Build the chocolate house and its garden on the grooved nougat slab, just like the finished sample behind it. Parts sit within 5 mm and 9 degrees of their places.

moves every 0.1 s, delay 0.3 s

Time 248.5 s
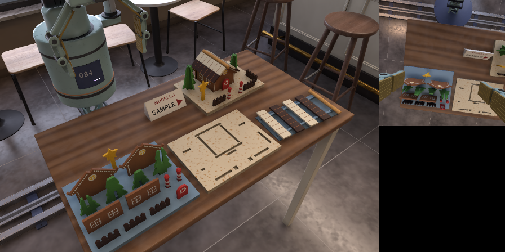C546 R449603405500600500583500556176e402451489

hold
B500505500
B500518500
B500533500
B500543500
B500543500
B500535499
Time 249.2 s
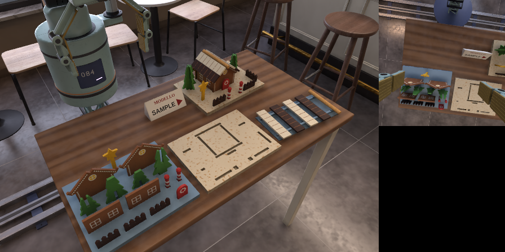C546 R454603408501600500583499556176e407451493

B500519499
hold
hold
hold
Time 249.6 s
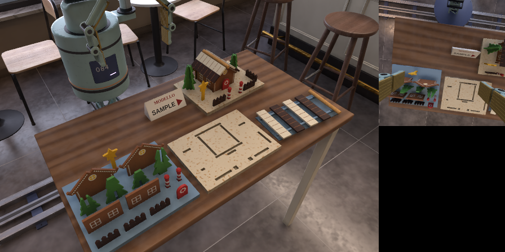C546 R467603417499600500583501556176e419451501

hold
hold
hold
R500502497500500500460
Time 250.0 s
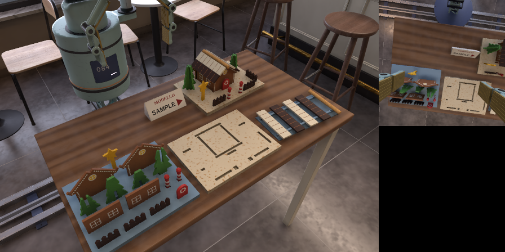C546 R466603416500600500583500556176e418451501

R500504492500499500460
R500508485500497500460
R501511479500494500460
R501513475500490500460
R501514474500486500460
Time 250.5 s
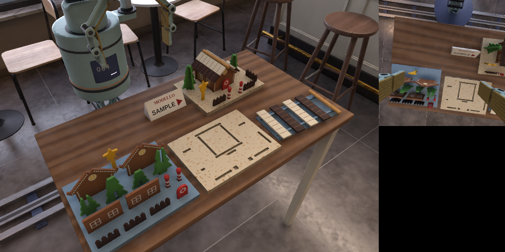C546 R466605414500600500582500557165e419453498

R500513474499483500460
R500513475499481500460
R500513476498480500460
R500513476498480499460
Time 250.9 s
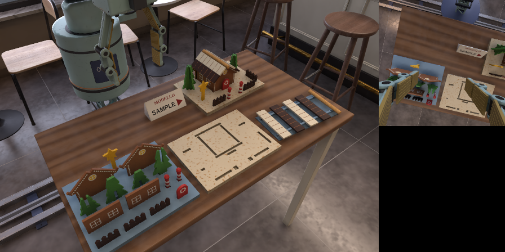C546 R466610404500600501572499569107e423457487

R500513477499480499460
R500513476499480500465
R501513476499480500500
R501512477498480500500
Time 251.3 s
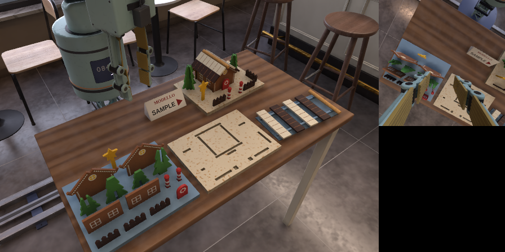C546 R466615394500600501549499587049e425462479

R500512476498480500500
R500512476498480500500
R500512476499481499500
R501513476499481499500
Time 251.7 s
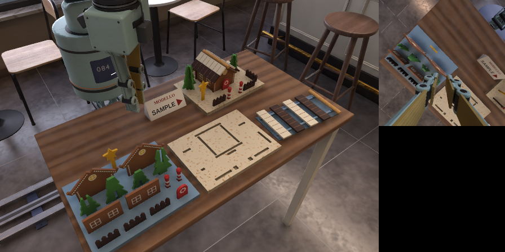C546 R466620384500600501522499598022e427468470

R501513477499480500500
R501513477499480500500
R500513477499480500500
R500513475498480499500
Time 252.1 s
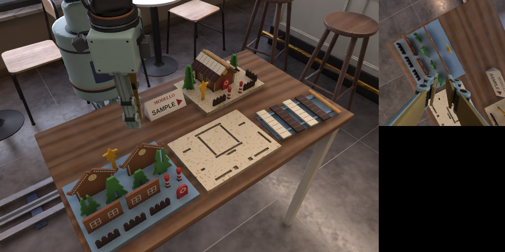C546 R466625374500600501494499600022e428474461

R501513475498480499500
R500513475498481500500
R500514473499483500500
R501515473499487500500
